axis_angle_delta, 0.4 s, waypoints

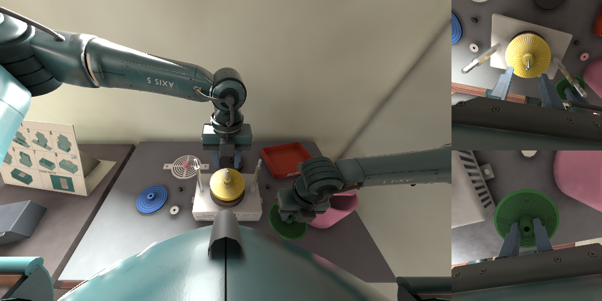R 282 -191 99, 0 -1 -100, -1 -100 1, 24. L 379 -3 229, 0 1 -100, 0 -100 -1, 45. Base. Head 0 46. Camera 110 -1 558, 70 0 -72, 0 -100 0

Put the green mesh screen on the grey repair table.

right position: -0.6 -0.3 -6.3; rotation: 1.00 0.02 0.04 0.5; gripper: 0.0
left position: 0.0 -0.3 -0.7; rotation: -0.85 -0.49 -0.19 0.3
base: 0.0 0.0 0.0
